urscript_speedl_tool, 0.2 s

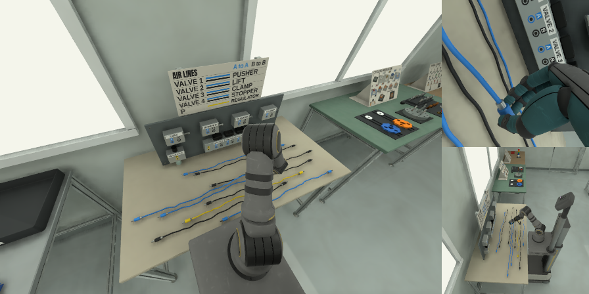R 226 688 518, 23 94 25, -54 -9 84, 10, tips 12 27 104, 19 50 105, 6 49 105. Base. Camera 759, 0 72 69, 100 0 0

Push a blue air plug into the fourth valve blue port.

speedl(in_tool([-0.047, 0.031, -0.098, -0.20, 0.05, -0.68]), a=5)
rq_move(255)
set_thumb([-0.003, 0.018, -0.009])
set_index([0.000, 0.000, 0.000])
set_middle([-0.003, -0.010, -0.001])
set_base([0.000, 0.000, 0.00])
